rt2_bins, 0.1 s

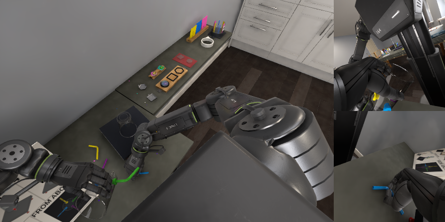R 323 -80 -3, 0 0 -100, -31 95 0, 0, tips 15 32 89, 16 45 91, 6 36 54, -8 33 49, -18 34 44. L 278 44 233, -49 -13 -86, 59 68 -44, 58, tips 17 -1 106, 17 -74 107, 3 -70 106, -10 -70 102, -23 -72 92. Base. Head -41 54. Camera 108 -48 701, 44 -38 -81, -66 -75 0

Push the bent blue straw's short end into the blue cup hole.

0 128 129 135 128 128 128 253 128 128 128 128 128 128 128 129 128 128 129 127 128 128 128 127 123 124 125 124 128 119 128 128 128 128 128 128 128 128 128 128 128 128 128 128 128 128 128 128 128 128
